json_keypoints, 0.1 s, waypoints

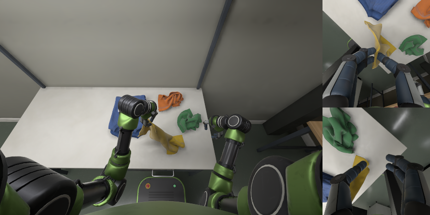R 410 -299 1040, 0 0 -100, -76 -65 0, 44, tips 0 -31 145, 12 30 147, -12 30 147. L 420 59 1161, 0 0 -100, 70 -71 0, 1, tips 0 8 145, 12 -9 147, -12 -10 147. Base. Head 0 57. Camera 102 -1 1795, 54 0 -84, 0 -100 0
{"right": {"points": [409.9, -298.6, 1159.8, 434.2, -278.3, 1039.8, 385.7, -319.3, 1039.8], "thumb": [0.0, -30.8, 145.4], "index": [11.5, 29.9, 146.7], "middle": [-11.5, 29.7, 146.8]}, "left": {"points": [419.7, 59.6, 1281.5, 427.4, 52.0, 1161.5, 412.9, 66.7, 1161.4], "thumb": [0.0, 8.3, 145.4], "index": [11.5, -9.2, 147.3], "middle": [-11.5, -9.6, 147.1]}, "base": [0.0, 0.0, 0.000], "head": [0.001, 1.000]}

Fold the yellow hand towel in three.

{"right": {"points": [410.3, -298.2, 1160.2, 434.9, -278.3, 1040.2, 385.8, -318.6, 1040.3], "thumb": [0.0, -31.2, 145.4], "index": [11.5, 29.5, 146.2], "middle": [-11.5, 29.8, 146.8]}, "left": {"points": [420.3, 58.6, 1281.1, 427.7, 51.2, 1161.2, 413.7, 65.5, 1161.1], "thumb": [0.0, -21.6, 126.9], "index": [11.5, 14.2, 134.7], "middle": [-11.5, 14.8, 134.4]}, "base": [0.1, 0.2, 0.000], "head": [-0.008, 1.002]}
